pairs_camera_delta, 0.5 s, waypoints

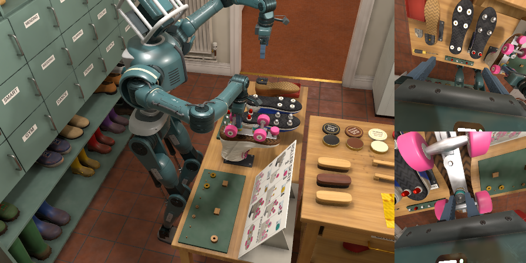R 187 -42 1579, 7 75 66, -29 65 -71, 24. L 307 -376 1635, 7 75 66, -27 65 -71, 110. Base. Camera 1257, -7 -75 -66

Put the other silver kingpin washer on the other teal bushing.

R: position x=+2 y=+1 z=+0 rotation rx=+0.3 ry=-0.3 rz=+0.0 grip=-24 | L: position x=+0 y=+0 z=+0 | base forward=+0 left=+0 turn_left=+0.0
